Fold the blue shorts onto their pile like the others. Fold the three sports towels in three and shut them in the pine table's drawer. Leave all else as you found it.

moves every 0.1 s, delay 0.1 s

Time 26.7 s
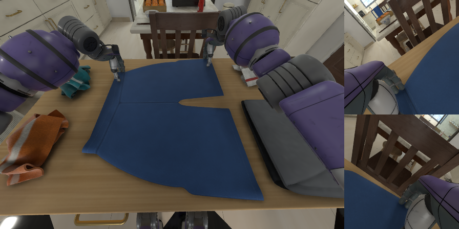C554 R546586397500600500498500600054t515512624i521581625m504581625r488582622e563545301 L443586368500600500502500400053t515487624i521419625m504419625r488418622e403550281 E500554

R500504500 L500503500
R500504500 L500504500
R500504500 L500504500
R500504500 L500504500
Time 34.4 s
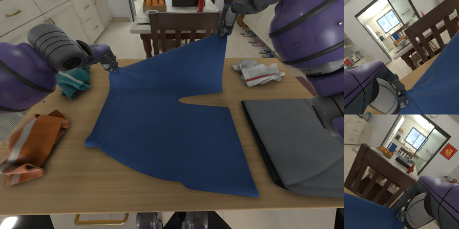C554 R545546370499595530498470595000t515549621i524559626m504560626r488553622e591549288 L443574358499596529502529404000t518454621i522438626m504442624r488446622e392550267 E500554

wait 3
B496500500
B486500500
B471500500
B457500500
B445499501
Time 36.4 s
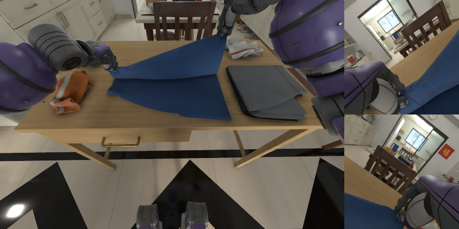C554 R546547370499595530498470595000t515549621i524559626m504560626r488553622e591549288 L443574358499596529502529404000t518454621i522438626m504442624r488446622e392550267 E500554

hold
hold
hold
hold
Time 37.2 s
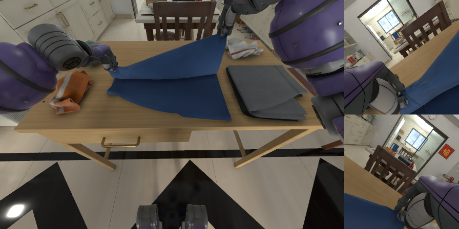C554 R545546370499595530498470595000t515549621i524559626m504560626r488553622e591549288 L443574358499596529502529404000t518454621i522438626m504442624r488446622e392550267 E500554

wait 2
R500504496502500500500 L500497506502500500500
R501509492504500500500 L500493513504500500500
R501515487506500500500 L500490520506500500500
R501517484507500500500 L500490522508500500500
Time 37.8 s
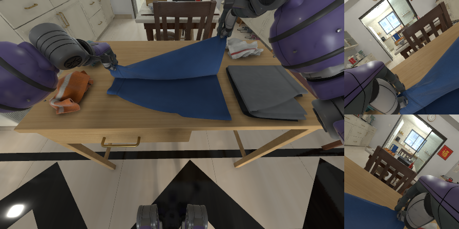C554 R546548369500595532498468595000t515549621i524559626m504560626r488553622e593551287 L443572360499595532502532405000t518454621i522438626m504442624r488446622e392551268 E500554

R501520482508500500500i496474488 L500492520509500500500
R501520481508500501500 L500495515509501500500
R501520481507500501500 L500498510508501500500
R501520482506500500500 L499501506507500500500
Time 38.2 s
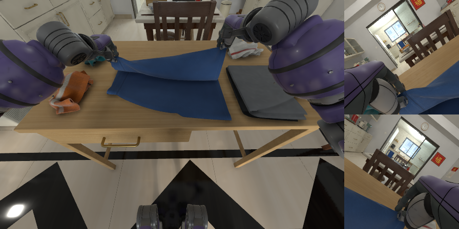C554 R546554363500591541498459591000t515549621i523560626m504560626r488553622e599559278 L443569368499591541502541409000t518454621i522438626m504442624r488446622e395552271 E500554

R501520483506500500500i497473487 L500505503506500500500
R501520483505500500500 L500507502506500500500
R501520483505500500500 L500508501506499500500
R501520483505500500500e511509478 L500508501506500500500
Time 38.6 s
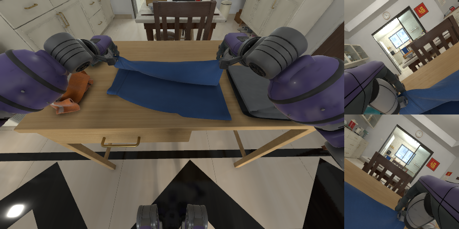C554 R546563355499587550498450587000t515549621i523560626m504560626r488553622e603565269 L443570371500587550501550413000t518454621i522438626m504442624r488446622e395555269 E500554

R501520484505500500500e510507478 L500509500505500500500
R501520483505500500500 L499510498505500501500
R501520483505500500500 L499512496505500501500
R501521482505500500500 L500514495505500500500
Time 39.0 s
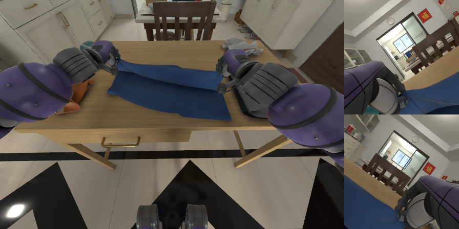C554 R547571349499583556499444583000t515549621i523560626m504560626r488553622e607569260 L443574371499583556501556417000t518453621i522438626m504442625r488446622e395558267 E500554

R501521483505500500500 L500515494506500500500
R501519484505500500500 L500515493505500500500t503469481e498509490
R501515487504500500500 L500514494504500500500e498506492
R500511490 L500510496503499500500
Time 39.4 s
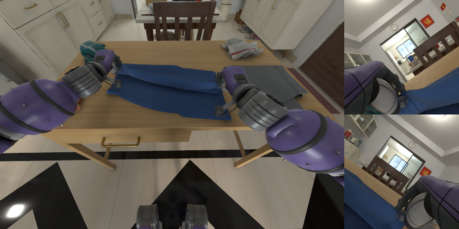C554 R547579342499578562499438578000t515549621i523560626m504560626r488553622e609573250 L443580369499578562501562422000t518453621i522438626m504442625r488446622e394563262 E500554

R500506495501500500500 L500505498
L500502499
R501500500 Lr500501500
hold
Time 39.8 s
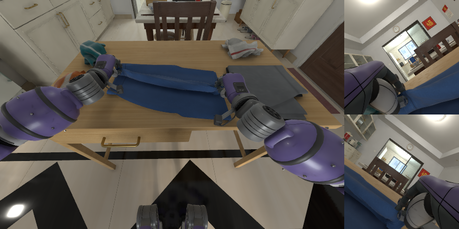C554 R547582339498577564499436577000t515549621i523560626m504560626r488553622e610574247 L443582368499576564502564424000t518453621i522437626m504442625r488446622e394564261 E500554

hold
R500500500499500500500t506530481i497474487 L499500500499500500500t503471483i497528488m500511495
R501500499497499499500t504519489i497480491m500489495r500502500 L499499499497500500500t502475486i497526489m500510495
R501500499495499499500t502500500i498491497m500495498r500505500 L499499499495500500500t500483492i498521492m500507497r500498500
R501499498493499499500t501487503i499498499m500499499r500506500 L500499498493500500500t498499500i497511497m501502499r500495500
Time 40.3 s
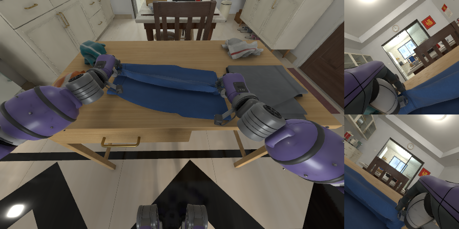C554 R547582339498578563498437578000t514549621i522560626m504560626r488553622e610573247 L443582367499578563502563422000t519453621i524438627m504442625r488447622e394563261 E500554

R500499498493498500500t501481504i499502499m501502499r500508500 L500499498493500500500t496513503i496501499m500497500r500491500
R500499498493498500500i499500499m501501499r500503500 L500499498493500500500t496513503i497503499m500499500r500494500
R501499498493498500500t500487501i500506500m500506500r500506500 L500499498493500500500t497517502i498496499m500493500r500492500
R500499498493498499500t500497500i500503500m500503500r500503500 L500500498492500500500t498508501i499498500m500498501r500498500
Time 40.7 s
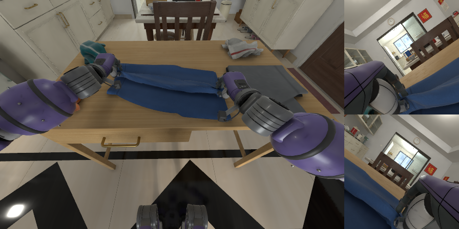C554 R547582338498583555496445583012t515533624i521560625m504560625r488561622e611570249 L443582366499583556502556417008t516463624i522440626m504440625r488440622e393561263 E500554

R500499498493498499500t500495500i500507501m500507501r500507500 L500499498493500500500t500507500i499493500m500494500r500494500
R500499498493498499500t500499500i500504500m500503500r500503500 L500499498493500500500t501500500i500498500m500499500r500498500
R501499498493499500500t500494500i500507500m500507500r500507500 L500499498493500500500t501505500i500493500m500493500r500493500
R500499498493499500500t500499500i500502500m500502500r500502500e503491507 L500499498493500500500t500501500i500498500m500498500r500498500
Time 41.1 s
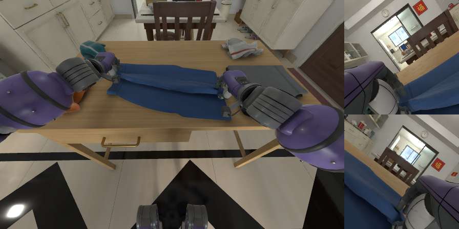C554 R547582337497588547493453588024t515527624i521566625m504566625r488567622e612567252 L443582365499588547502547412022t515473625i521435625m504435625r488435622e393558265 E500554

R500500498492499500500t500494500i500506500m500506500r500507500 L500499498493500500500t500506500i500493500m500493500r500494500
R500499498493498499500t500497500i500502500m500502500r500502500 L500500498493500500500t500501500i500499500m500499500r500499500
R500499498495498499500t500494500i500506500m500505500r500505500 L501500498494501500500t500506500i500494500m500494500r500494500
R501499499496499500500r500503500 L500500498496501500500t500505500i500495500m500495500r500495500
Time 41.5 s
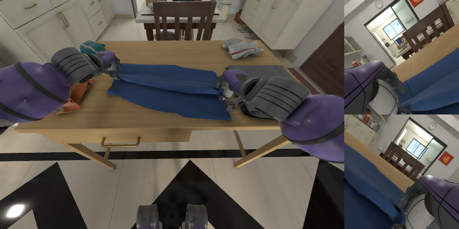C554 R547582336497593537491463592034t515522624i521571625m504572625r488573622e613564255 L443582364499593538502538407032t515476625i521430625m504430625r488430622e393556267 E500554

Ri500503500 L500499499498500499500
R500500500
Rm500501500
hold
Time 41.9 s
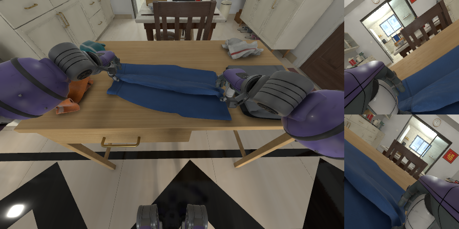C554 R548582335497594534490466593041t515519624i521575625m504575625r488575622e613563255 L443582363500594534502534406041t515481625i521425625m504425625r488425622e393555267 E500554

hold
hold
L501500501
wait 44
R499496501498499500500t500501500r500499500 L501496501498501501500t500499500i500502500m500502500r500501500
R497491503496497499500t501508499i500496500m500498500r500496500 L503491501496502501500t500496500i500503500m500503500r500503500
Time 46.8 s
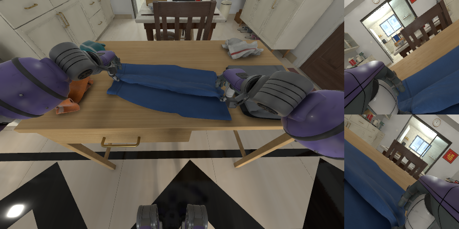C554 R548582335497594534490466593042t515519624i521575625m504575625r488575622e613563255 L443582364500594534502534406041t515481625i521425625m504425625r488425622e394555268 E500554

R495486507493495499500t500502500i500498500r500498500 L506487503493503500500t500493499m500501500r500506500
R492486509491494499500t500504500i500495500m500495500r500495500 L508486504491504500500t501483497i500508499m500504499
R490489512491494499500t500503500i500495500m500495500r500496500 L510489505491505500500t500496500i500505500m500505500
R488494514493494499500t500503500r500495500 L513494505492505501500t501494499i500505499m500503499r500504500e510491516
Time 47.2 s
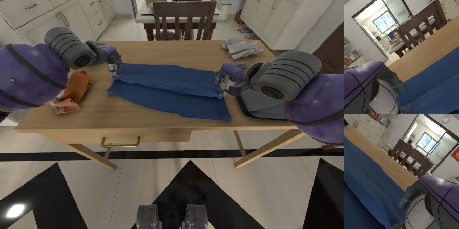C554 R546577337496597526484474595035t515522624i521572625m504573625r488572622e611561261 L445577364500597526498526403031t515474624i521429625m504427625r488430622e396552272 E500554

R485497519494494499500t500503500i500496500m500495500r500496500 L515498508494504501500t501484495i500511497m500507498e512493516
R482499523494495499500t500503500i500495500m500496500r500495500 L518499510495504501500t500500501i500503500m500504500r500504500
R479501528495495498500m500495500 L520501512495505500500i500501501r500503500
R477501530496494498500t500503500i500495500m500495500r500496500 L521502513495505500500t499507503i500499502m500502501r500504500
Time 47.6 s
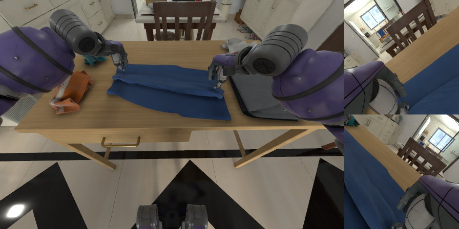C554 R540576344496599515476484596025t515526624i521566625m504567625r488566622e604561272 L451576367500599517491517402009t516461621i521439623m504434624r488434622e401550279 E500554

R477502531496494499500t500503500 L522502514495504500500i500502501m500504501
R478502529496495499500t499504500i500496500m500495500r500496500 L522503514495504501500t501491498i500504499m500502500r500504500
R481503525496495499500t499504500 L521503513495504501500t500498500i500502500m500501500r500502500
R483505520496495499500t500504500i500497500m500496500r500496500 L518505511495504501500t500497500i500504500m500505500r500504500
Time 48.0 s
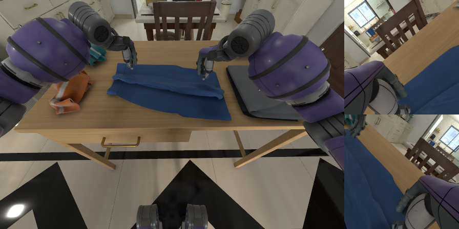C554 R531577356497600509469491594017t515530624i521561625m504562625r488562622e592560283 L460577372501600509485509402014t515467624i521439625m504437625r488438622e410549287 E500554

R488513515496497498500t500504500 L514512509496502501500t500493498i500505499m500504499
R490520512496499498500t500504500i500497500m500498500r500498500 L512521507496501501500t499500500i500501500m500501500
R494523508497500499500t500502499i500498499 L509523505497500500500t500501500i500501500m500501500r500502500
R496519504498500500500t501513495i500491497m500496498r500499500 L506518503498500500500t501493497i500505498m500503499
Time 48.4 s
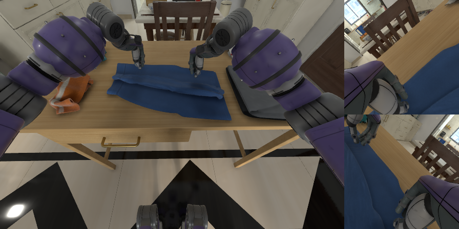C554 R525580362499600503464497593009t515534624i521558625m504558625r488559622e584559289 L466580376500600503481503402004t516461623i521443625m504441625r488441622e418549292 E500554

R498510502499500500500t500501500i500499500m500499500 L503510501t500501501i500501500m500502500
R499503501t501509498i500495499m500497499 Lt500496499i500502499m500501499
Rt502516494i499491496m500496498 L500500500500500500500t501487495i499507498m500504499r500504500
Rt500496502i500503501m500501501 Lt500501500i500499500m500500501r500502500
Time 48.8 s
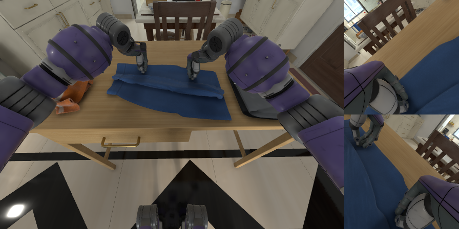C554 R524587364500600500464500593000t515540623i521554625m504556625r488558622e582561289 L468587376500600500481500402002t515461623i521445624m504442625r488443622e420551292 E500554

Lt501495498i500502499m500502499r500503500
Rt500493503 Lt502488495i500508497m500503498r500502500
Lt500503501i500499501m501500500r500501500
R500500497t500499500m500501500 L500500498t501498500i500502500m500501501r500502500
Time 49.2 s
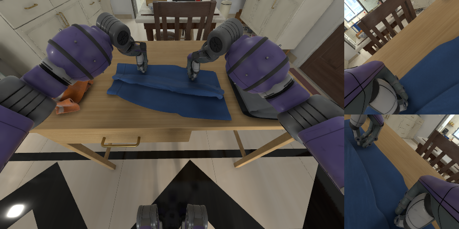C554 R524587364500600500464500593004t515538624i521556625m504556625r488557622e582561289 L468587376500600500481500402000t516456621i521446624m504445623r488446622e420551292 E500554

R500500492 L499500494t502491497i499507497m500502500
R500500487 L499500488t500506502i500498501m500498501r500496500
R499500482500499500500e511501494 L499500483m500497501
R499500480 L499501481e486501492
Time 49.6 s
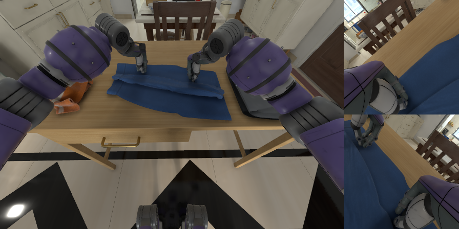C554 R524587361500600500464500593005t515537624i521557625m504557625r488557622e583561288 L468587374499600500481500402000t515455622i521445624m504446624r488447622e418551291 E500554

R499500479500499500500 L499501480
R499501479 L499500480
R499500479499499500500 L499501480
R499500479499498500500 L499500481
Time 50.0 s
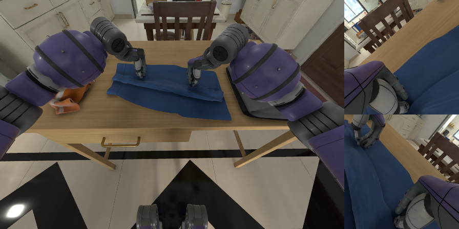C554 R523586354500600501463499593005t515537624i521557625m504557625r488557622e588562285 L468587367500600500481500402004t515462624i521443626m504443625r488443622e413552287 E500554

R499500479 L499500481
R499501479 L499500480
R500501479500499500500 L498501480
R499500479 L499500480
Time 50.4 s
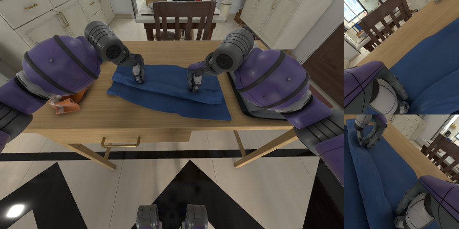C554 R523587344500600500461500592005t515537624i521557625m504557625r488557622e591564281 L467587358500600500481500402004t515463624i521443626m504443625r488443622e408553284 E500554

R499500479 L499500481
R499500479499499500500 L499501480
R499500479 L499501480t500501501
R499500479500499500500 L500500481e490497492
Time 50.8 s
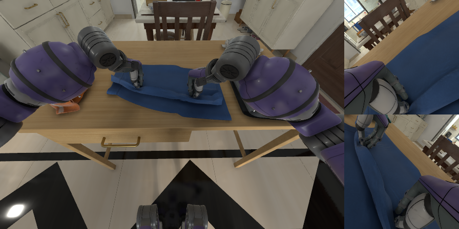C554 R523587336500600500460500592005t515537624i521557625m504557625r488557622e594565278 L467587350500600500481500402004t515463624i521443626m504443625r488443622e404554280 E500554

R499500479500499500500 L499500480
R500501479 L499500480
R500501479499499500500 L499501480
R499500482 L499500483
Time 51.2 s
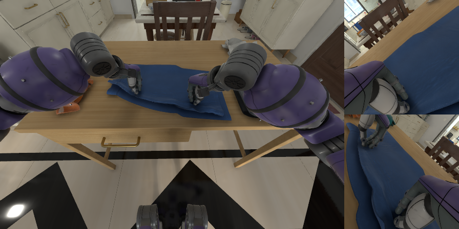C554 R522587327500600500459500591005t515537624i521557625m504557625r488557622e597566275 L466587342500600500481500402005t515463625i521443626m504443625r488443622e400554276 E500554

R499500487500499500500 L499500488
R500500492 L499500493
hold
hold
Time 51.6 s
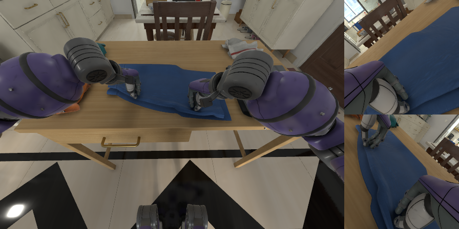C554 R522587321500600500458499591005t515537624i521557626m504557625r488557622e598567273 L466587337500600500481500402005t515463625i521443626m504443625r488443622e398554274 E500554

hold
hold
R500500499
R499501496500498500500 L500501498
R499501493500497499500 L500501495
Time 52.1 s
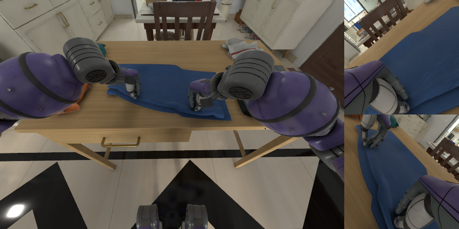C554 R522587321500600500458500591005t515537624i521557626m504557625r488557622e598567273 L466587336500600500481500402005t515463625i521443626m504443625r488443622e398554274 E500554

R499501489500495499500 L499501492
R499501486500494500500e507496495 L499500491
R500501486499494500500 L500500491
R500500487499494500500 L500499490500501500500
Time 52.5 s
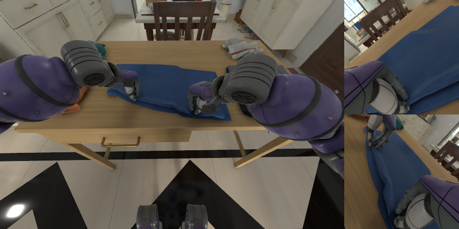C554 R522587317500600500452500588005t515537624i521557626m504557625r488557622e600566272 L466587334500600500481500402005t515463625i521443626m504443625r488442622e397554272 E500554

R500496489500494500500 L499496490500502500500
R500492490500494500500 L499492490500502500500
R501490494500495500500 L500491492500502500500
R500492496 L500492495
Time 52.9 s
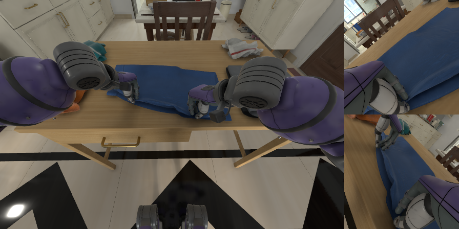C554 R522586312500600500445500583005t515537624i521557626m504557625r488557622e602565270 L465586330500600501479500402005t515463625i521443626m504443625r488442622e395553271 E500554

R500495498 L499495498
hold
hold
hold
